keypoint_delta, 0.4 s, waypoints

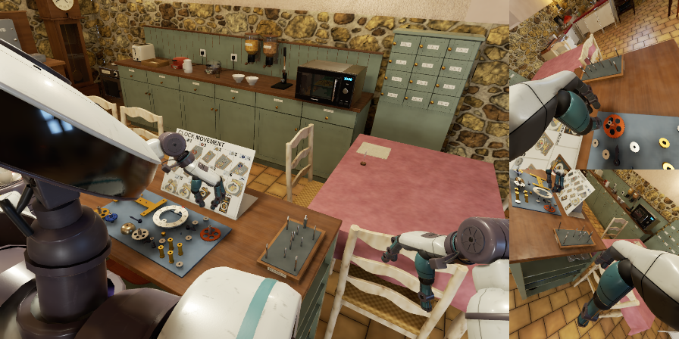R 384 587 511, 0 100 0, -21 1 98, 119, tips 21 -14 152, 30 130 154, 6 130 155. L -146 677 910, -1 100 0, -100 -1 -1, 19, tips 22 -38 153, 34 -77 154, 9 -77 154. Base. Camera 837, 2 50 86, 100 -3 0

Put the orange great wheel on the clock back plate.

R500500500t500500500i500500500 L502606500505500500496500500t500499500i500500500m500500500 B500500500
